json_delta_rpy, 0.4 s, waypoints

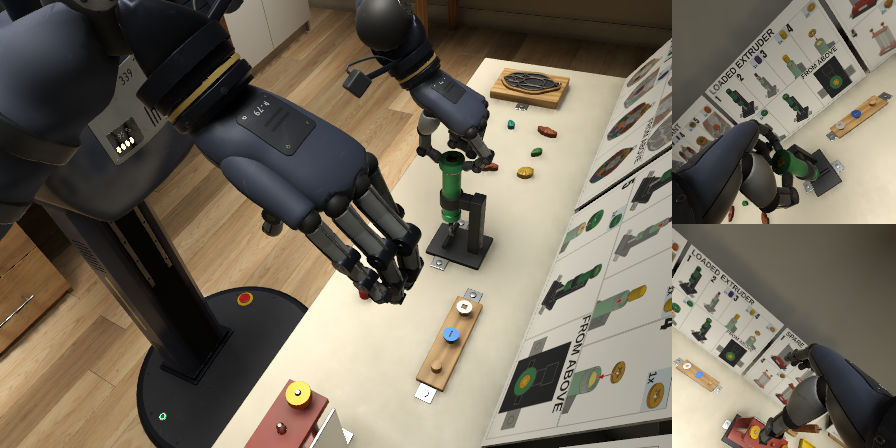R 578 -188 1194, 0 0 -100, 100 0 0, 96, tips 15 -12 123, 21 106 124, 4 106 125, -13 107 122, -28 104 102. L 563 146 989, 0 1 -100, -99 13 0, 18, tips 17 -23 107, 17 -69 108, 7 -44 63, -10 -41 57, -22 -42 52. Camera 736 -403 1489, -41 56 -72, 88 45 -15

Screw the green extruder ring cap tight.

{"right": {"position": {"x": 0.1, "y": -0.3, "z": -0.1}}, "left": {"position": {"x": 2.0, "y": -0.6, "z": -0.2}, "rotation": {"roll": -0.3, "pitch": 0.0, "yaw": -35.9}, "grip": 0.04, "thumb": {"thumb_x": 0.8, "thumb_y": -12.1, "thumb_z": -3.6}, "index": {"index_x": 2.1, "index_y": 13.5, "index_z": -5.4}, "middle": {"middle_x": 0.0, "middle_y": -0.9, "middle_z": -0.9}, "ring": {"ring_x": -0.3, "ring_y": -0.2, "ring_z": -0.1}, "little": {"little_x": 0.5, "little_y": 0.4, "little_z": 0.1}}}
